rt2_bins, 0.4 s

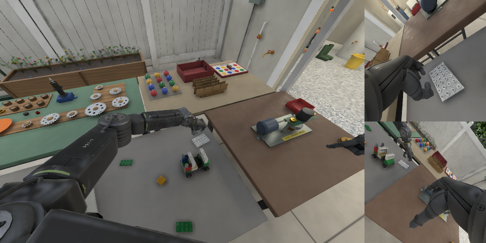R 372 -420 1091, -1 0 -100, 82 57 -1, 60, tips 13 -10 103, 13 87 105, 5 36 62, -8 34 55, -18 33 50. L 599 -4 821, 0 0 -100, -67 74 0, 11, tips 14 -23 90, 15 -56 91, 5 -37 62, -8 -34 56, -17 -33 50. Base. Head 10 48. Camera 131 12 1431, 66 12 -75, 17 -98 0

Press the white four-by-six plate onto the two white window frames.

0 128 128 128 128 128 128 65 128 128 128 128 128 128 128 128 128 128 128 128 128 128 128 120 118 103 126 128 125 220 128 128 128 128 128 128 128 128 128 128 128 128 128 128 128 128 128 128 128 128
